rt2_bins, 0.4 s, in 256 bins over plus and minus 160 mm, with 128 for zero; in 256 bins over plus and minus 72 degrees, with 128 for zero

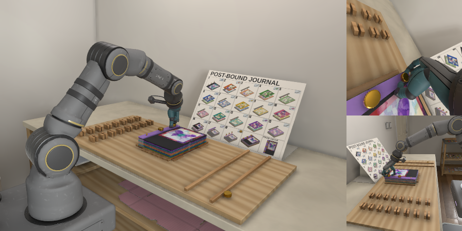R 598 61 885, -2 -2 -100, 90 43 -3, 14, tips 14 21 91, 14 58 92, 5 37 59. Base. Camera -265 -634 1254, 75 60 -28, 64 -77 5

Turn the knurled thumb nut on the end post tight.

0 129 129 129 129 128 203 213 128 128 128 128 127 128 128 128 131 128 128 128
